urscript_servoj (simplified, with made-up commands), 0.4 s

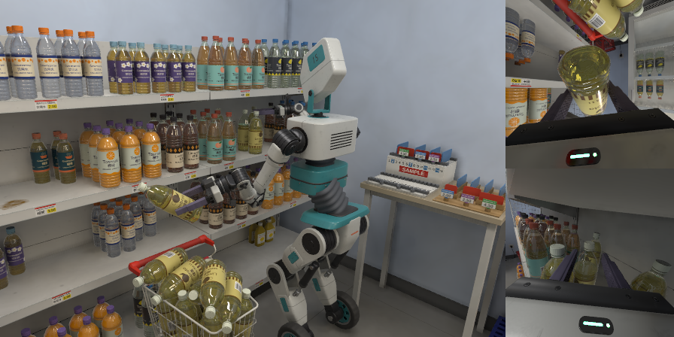R joints 52 34 -15 95 86 -57 -25, 638 -140 1136, 62 78 -9, 78 -62 0, 60. L joints 28 5 102 134 22 -85 -37, 166 703 900, 45 81 -37, -89 42 -16, 79. Torso joints 280. Base. Camera -948 1375 1423, 70 -66 -28, -68 -73 3
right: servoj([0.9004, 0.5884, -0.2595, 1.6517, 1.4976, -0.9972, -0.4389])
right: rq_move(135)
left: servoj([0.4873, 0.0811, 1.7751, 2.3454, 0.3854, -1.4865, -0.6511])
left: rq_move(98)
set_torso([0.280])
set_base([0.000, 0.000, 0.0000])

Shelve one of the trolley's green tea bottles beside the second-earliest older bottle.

right: servoj([0.7167, 0.7441, -0.1122, 1.9111, 1.5529, -1.0038, -0.3205])
left: servoj([0.5094, 0.2795, 1.4195, 2.2456, 0.0800, -1.5714, -0.5568])
left: rq_move(116)
set_base([0.000, 0.000, -0.0006])
